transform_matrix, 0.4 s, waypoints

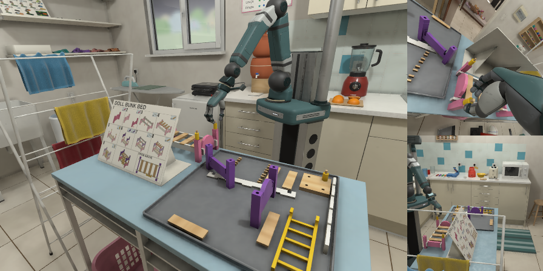R 459 57 160, -7 -4 -100, 99 15 -7, 29, tips 15 25 125, 22 69 125, 4 69 125. Base. Camera 850 930 462, -32 -87 -37, -93 36 -4
matrix: -0.156 0.986 -0.066 0.459 0.987 0.153 -0.041 0.057 -0.031 -0.072 -0.997 0.160; gripper: 0.029; thumb: 0.015 0.025 0.125; index: 0.022 0.069 0.125; middle: 0.004 0.069 0.125
base: 0.000 0.000 0.000

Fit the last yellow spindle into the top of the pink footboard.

matrix: -0.503 0.864 0.036 0.422 0.864 0.503 -0.017 0.208 -0.033 0.022 -0.999 0.157; thumb: 0.015 0.024 0.124; index: 0.021 0.069 0.125
